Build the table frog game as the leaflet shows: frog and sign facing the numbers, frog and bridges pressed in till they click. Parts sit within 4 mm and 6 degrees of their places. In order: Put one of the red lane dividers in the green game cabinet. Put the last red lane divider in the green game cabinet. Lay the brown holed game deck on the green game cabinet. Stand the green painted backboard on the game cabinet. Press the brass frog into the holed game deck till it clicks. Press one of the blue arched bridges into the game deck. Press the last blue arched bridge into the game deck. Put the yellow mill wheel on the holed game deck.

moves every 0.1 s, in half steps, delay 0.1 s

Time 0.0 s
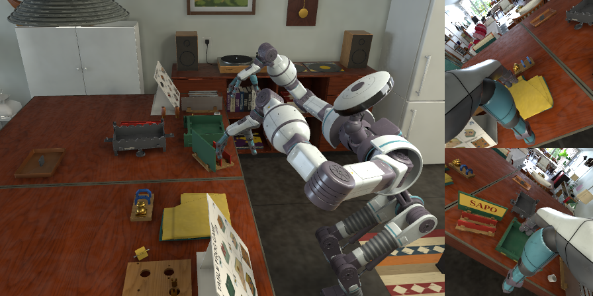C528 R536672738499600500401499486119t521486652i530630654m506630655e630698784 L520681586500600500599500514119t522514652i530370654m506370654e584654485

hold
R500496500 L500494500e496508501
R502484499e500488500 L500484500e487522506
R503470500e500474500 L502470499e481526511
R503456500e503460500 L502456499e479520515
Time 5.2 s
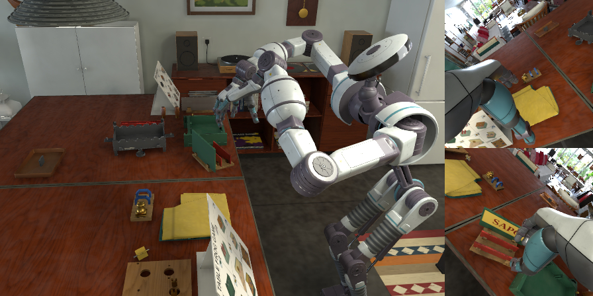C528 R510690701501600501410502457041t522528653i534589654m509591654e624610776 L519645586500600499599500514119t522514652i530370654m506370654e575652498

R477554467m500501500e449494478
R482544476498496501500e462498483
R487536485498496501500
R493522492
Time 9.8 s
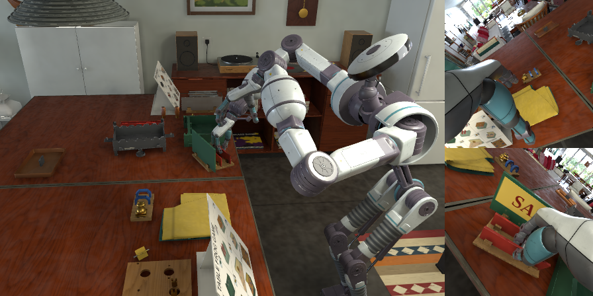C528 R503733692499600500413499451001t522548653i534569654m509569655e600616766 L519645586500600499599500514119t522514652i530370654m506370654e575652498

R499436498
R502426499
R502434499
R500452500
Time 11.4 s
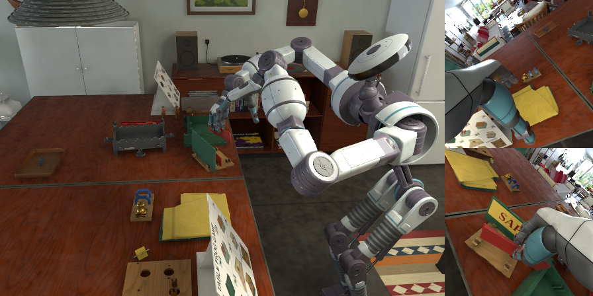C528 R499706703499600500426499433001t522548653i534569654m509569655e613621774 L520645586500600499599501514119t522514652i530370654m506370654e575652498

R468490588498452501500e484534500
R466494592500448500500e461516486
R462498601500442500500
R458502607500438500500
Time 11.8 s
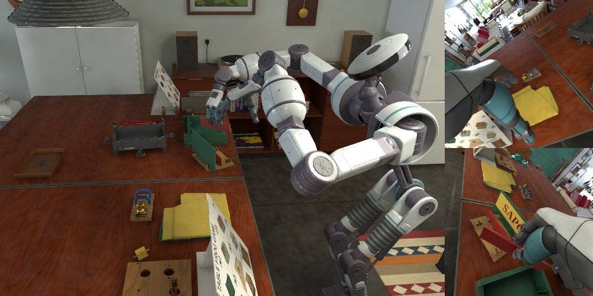C528 R493704721498600499454498411001t522548653i534569654m509569655e610630776 L520645586499600499599501514119t522514652i530370654m506370654e575652498

R456510612500438500500
R456516606500440500500
R463524589502448499500
R472532569502460499500
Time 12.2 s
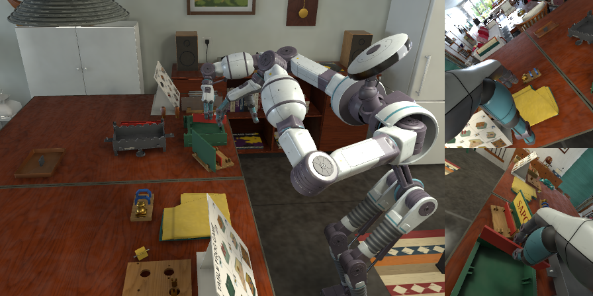C528 R484706743497600496495496400001t522548653i534569654m509569655e594632766 L519645587500600499599501514119t522514652i530370654m506370654e575652498

R482534544503474497500
R491532523503486497500
R497522508504494499500
hold
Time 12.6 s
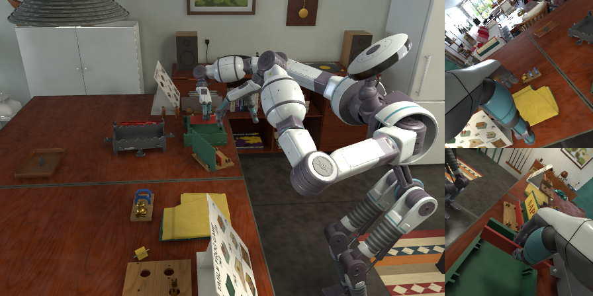C528 R481713751498600495511495401001t522548653i534569654m509569655e580638756 L519645586500600499599501514119t522514652i530370654m506370654e575652498

hold
hold
hold
R499504498
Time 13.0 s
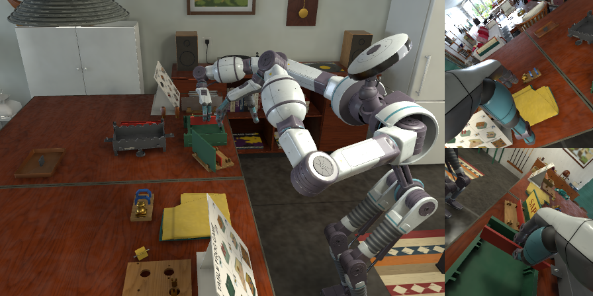C528 R481713751498600496512497401001t522548653i534569654m509569655e579638756 L520645586500600499599501514119t522514652i530370654m506370654e575652498

R500508497
R502512496
R500512497
R500512497
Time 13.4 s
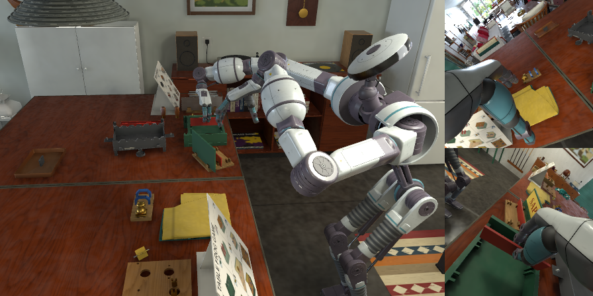C528 R481715750498600496512497401001t522548653i534569654m509569655e579638756 L519645586500600499599500514119t522514652i530370654m506370654e575652498

R500510497498500501500
R500512497
R500510500
R500510500
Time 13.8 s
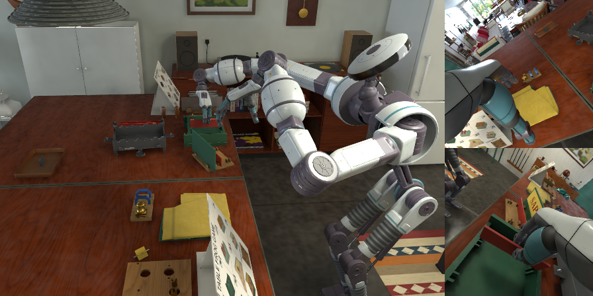C528 R481717750498600496511496401001t522548653i534569654m509569655e579639756 L519645586500600499599500514119t522514652i530370654m506370654e575652498

R500510500
R499512498
R500512500
R500512500
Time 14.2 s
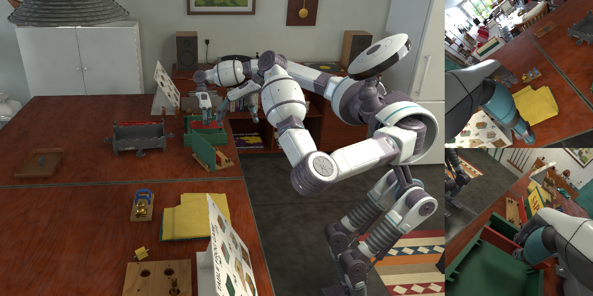C528 R481720750498600496512496401001t522548653i534569654m509569655e579640756 L519645586500600499599501514119t522514652i530370654m506370654e575652498

R500512500
R499512498
R497510500
R498510501
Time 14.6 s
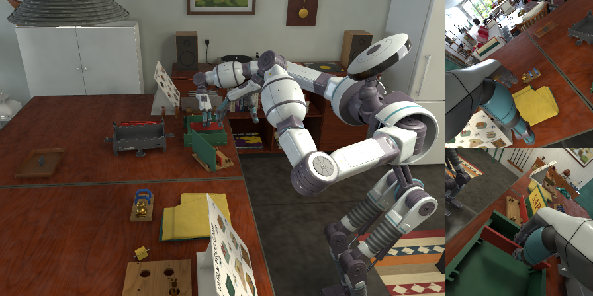C528 R481722749498600496511496401001t522548653i534569654m509569655e578642755 L519645586500600499599501514119t522514652i530370654m506370654e575652498

R500512500
R500512500
R500512500
R500512500
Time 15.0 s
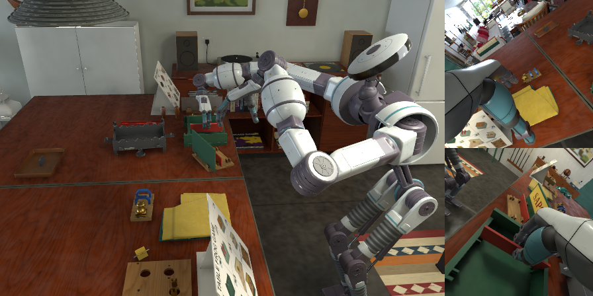C528 R480724750498600496511496401001t522548653i534569654m509569655e578643755 L519645586500600499599501514119t522514652i530370654m506370654e575652498

R500512500
R500510500
R500510500
R500512500
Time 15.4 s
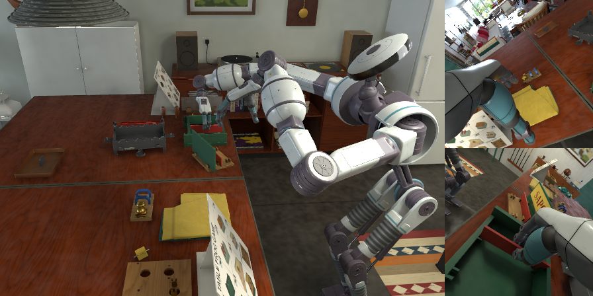C528 R480727750498600496511496401001t522548653i534569654m509569655e577644755 L519645586500600499599500514119t522514652i530370654m506370654e575652498

R500512500
R500512500
R500512500
R500512500
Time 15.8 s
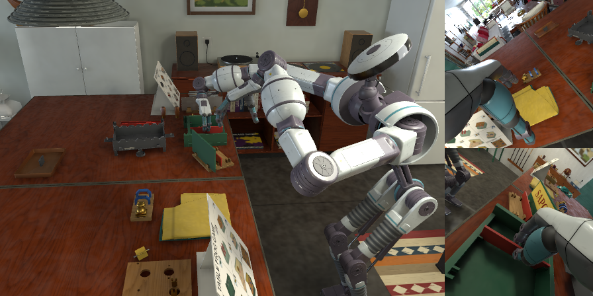C528 R480729750498600496511496401001t522548653i534569654m509569655e577645754 L519645586500600499599500514119t522514652i530370654m506370654e575652498

R500510500
R500506500
hold
hold
hold
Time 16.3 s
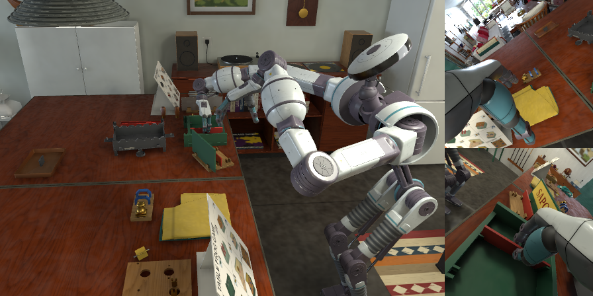C528 R480731750498600496511496401002t522547654i534570654m509570655e576646754 L519645586500600499599500514119t522514652i530370654m506370654e575652498

Rt502512496i499495498m499495498
Rt501505499i500498499m500498499
R500502500t500499500i500501500m500501500
hold
Rt500499500i500501500m500501500
Ri500501500m500501500
Rt500498500i500503500m500503500
Rt500493500i500506500m500506500
